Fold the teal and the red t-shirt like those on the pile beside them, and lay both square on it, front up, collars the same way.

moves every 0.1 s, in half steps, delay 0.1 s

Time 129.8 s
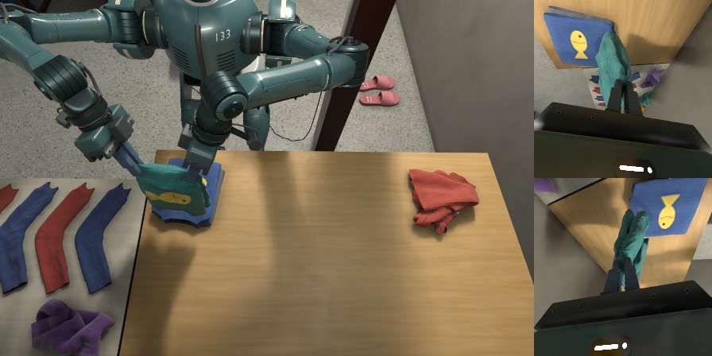C564 R439646323534588467511531594007e366616390 L466646321461589475491469405007e546621376

R576492484494496501500 L577492487494496501500
R579494483496496499500 L579494486496496499500
R571496481496496499500e562490479 L572496486498496499500
R562498479496496499500 L564500483497496501500
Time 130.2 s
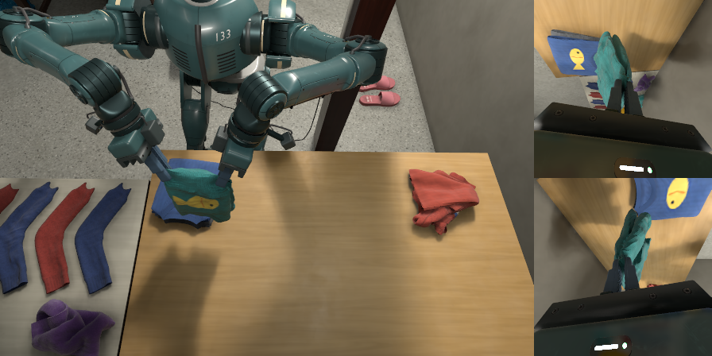C564 R453645320534587466508534594007e376615386 L481645318461588471493466406007e554623379

R557500480496496499500 L557502483496496499500
R554504481496496499500 L554504484496496499500e527506518
R552506480494498501500 L553504483496496499500
R549506478494498501500 L551506481496496499500
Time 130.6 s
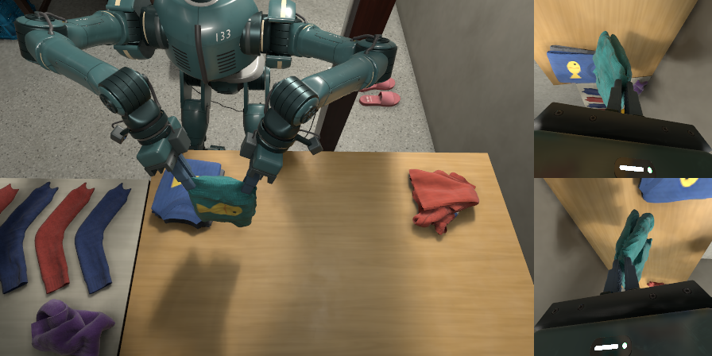C564 R465646316535587464505536593007e388615382 L493646314462587468496464407007e561625383

R546508478496496499500 L548510482496496499500
R545510480496496499500 L546510483
R542510480496498499500 L543510483497496501500
R541512482496498499500 L543510483496496499500
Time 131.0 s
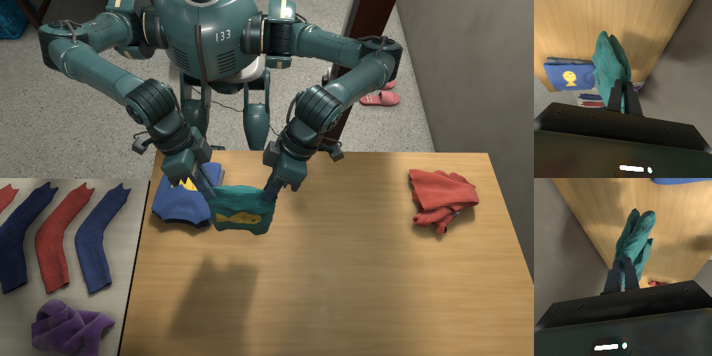C564 R476648310536585462503539592007e402617379 L504648310463586465498461408007e566628386

R538512483496498499500 L540512484496498499500
R537512481496498499500 L537514484497498501500
R534512482496498499500 L534514485497496501500
R529512486496498499500 L531512487
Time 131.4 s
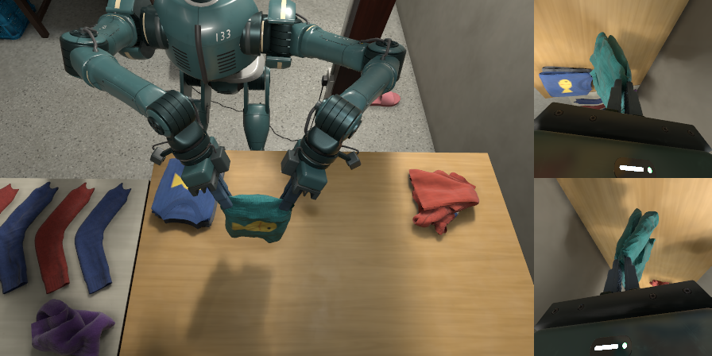C564 R485651307537584461502542591007e411621377 L513650306463585462500459409007e569631387

R517506492497498501500 L519506493
hold
L500498500498500499500
hold
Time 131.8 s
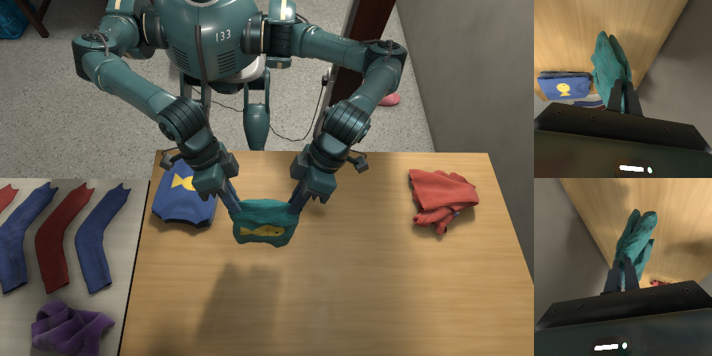C564 R487651306537584460501543591007e413622377 L515651305464585461500458409007e570632388

L500500500
hold
hold
hold
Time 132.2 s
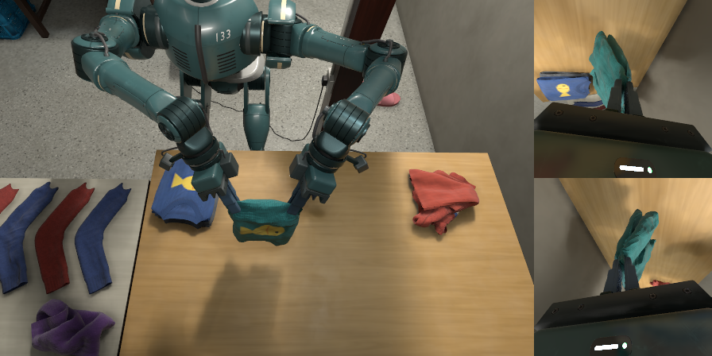C564 R487651306537584460501543591007e413622377 L515651305464584461500458409007e570632388

hold
hold
hold
hold
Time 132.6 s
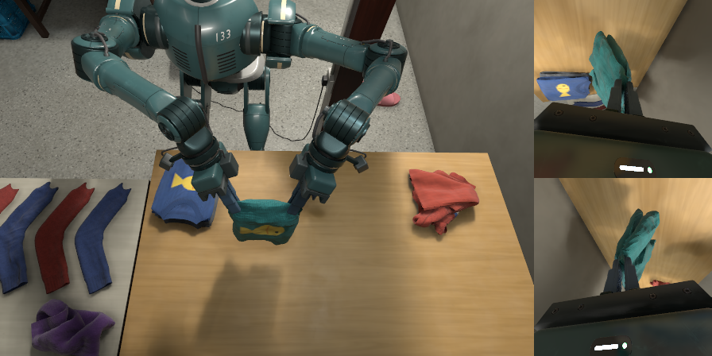C564 R487651306537584460501543590007e413622377 L515651305464584461500458409007e570632388

hold
hold
hold
hold
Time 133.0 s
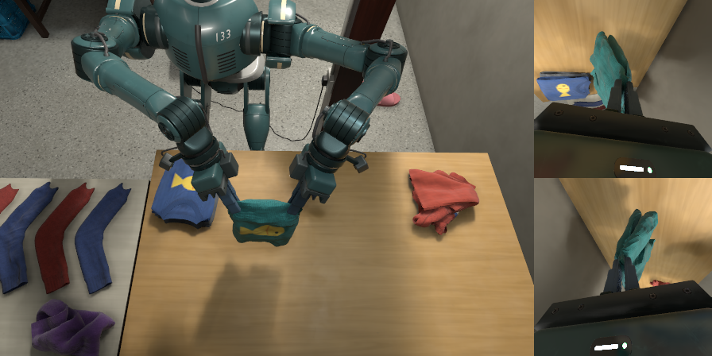C564 R487651306537584460501543590007e413622377 L515651305464584461500458409007e570632388

hold
hold
R503500514503500499500 L502500516502500501500
R506498531507500500500 L506498531506500502500
R506496541507498500500 L508498542507500500500
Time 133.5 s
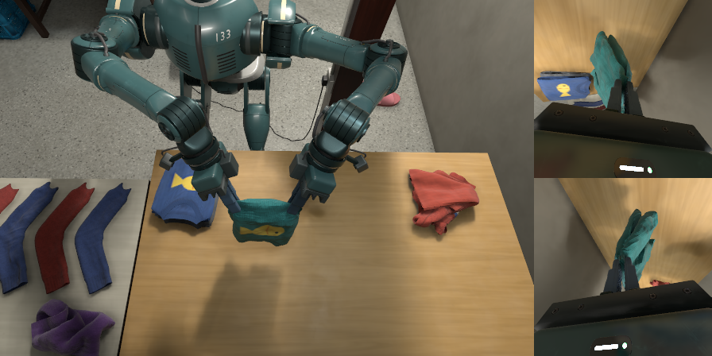C564 R487651306537584461501542591007e413621377 L515651307464585461500458409007e571632388

R507498543507500500500 L507498543507500500500
R506500545507500500500 L506500545507500500500e518494524
R506500548509500501500 L507500546509500501500
R507498551510500500500 L508500549510500500500
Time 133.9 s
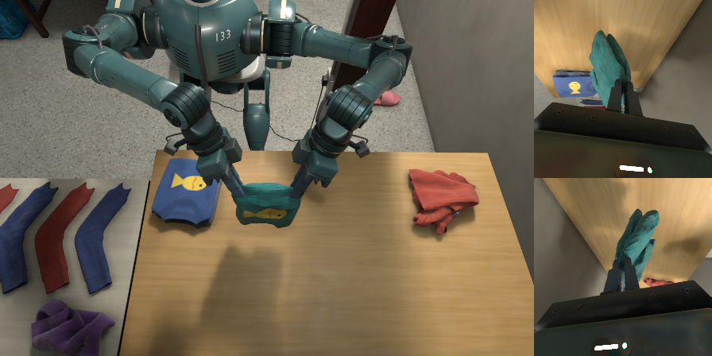C564 R488651316537586466501537593007e409619378 L517651316463587466500463407007e575632393

R506500552510498500500e484482509 L506500552510500500500
R505500554512498501500 L506498555510500500500
R505500557512500501500 L505500557510500500500
R505502561510500500500 L504502558509500501500
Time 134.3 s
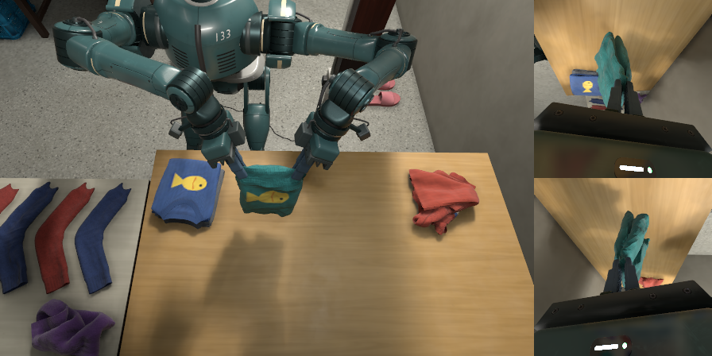C564 R490651327537589472500530595007e406615380 L518651327464589472500470405007e579633398

R503502563507500500500 L505500561507500500500
R502500564506500502500 L504500565507500500500
R503504567506500502500 L503504567507500500500
R503506567506498499500 L503506567
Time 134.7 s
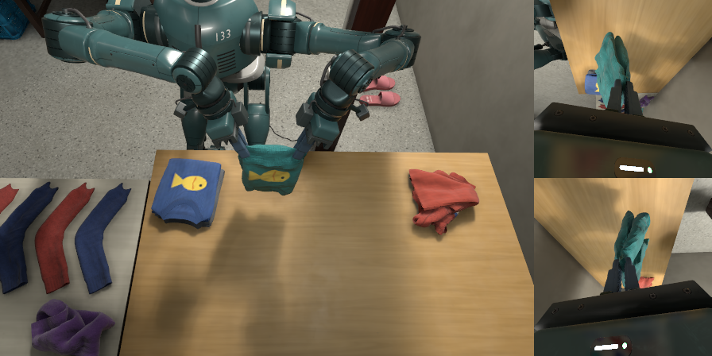C564 R491651340537590477501524597007e403612382 L519651340463590477500475403007e583635404

R503506567506498499500 L503506567504500501500
R502510569507500500500 L503510567507500500500
R501512566507500500500e490482515 L501512566507500500500
R502518562507500500500 L500518560507500500500
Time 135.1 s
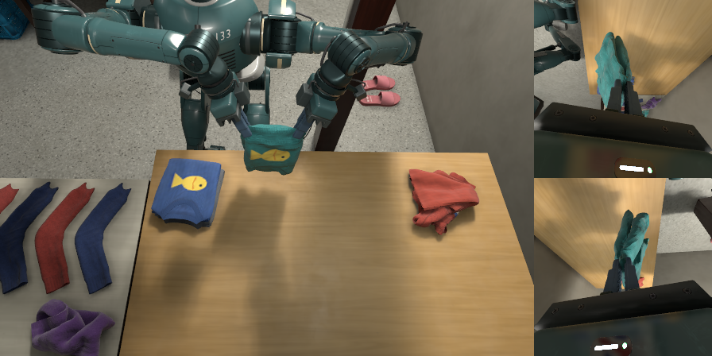C564 R491653357537591482500520598007e398608385 L520654356463591481501479402007e588640413

R500526558507500500500 L500524558507502500500
R500540550507500500500 L501540552507500500500
R499552538507500500500 L500552539507500500500
R500554507507500500500 L500554507507500500500
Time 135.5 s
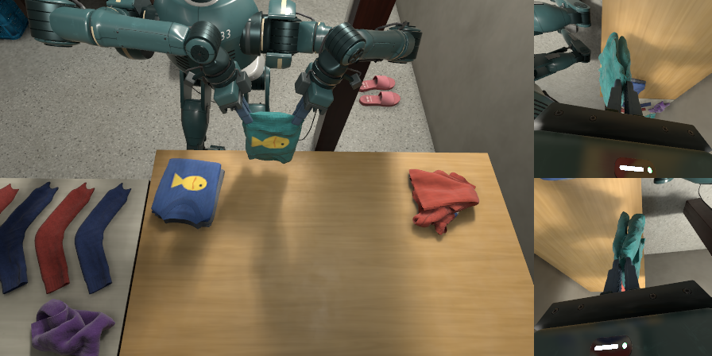C564 R492660368537592486501515599007e397608386 L520661368464592485501484401007e591646420

R500548476 L501550474507500500500
R500544450504498501500 L500544450e493492481
R502540441507500500500 L500540440504500501500
R500538440 L501536438506500499500
